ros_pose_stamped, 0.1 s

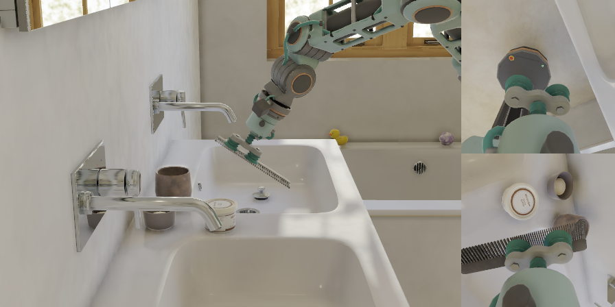R 478 -546 144, 35 -42 -84, 55 -63 55, 0. L 458 -33 254, 0 0 -100, 0 -100 0, 40. Camera 1386 416 507, -65 -71 -26, -73 68 -1
right_pose: {position: {x: 0.4782, y: -0.5456, z: 0.1440}, orientation: {x: 0.897, y: 0.336, z: 0.096, w: 0.269}}
right_gripper: {position: 0.0000}
left_pose: {position: {x: 0.4576, y: -0.0327, z: 0.2544}, orientation: {x: 1.000, y: 0.000, z: 0.000, w: 0.000}}
left_gripper: {position: 0.0400}

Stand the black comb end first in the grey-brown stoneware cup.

right_pose: {position: {x: 0.4864, y: -0.5774, z: 0.1661}, orientation: {x: 0.872, y: 0.326, z: 0.124, w: 0.343}}
left_pose: {position: {x: 0.4577, y: -0.0335, z: 0.2543}, orientation: {x: 1.000, y: 0.000, z: 0.000, w: 0.000}}
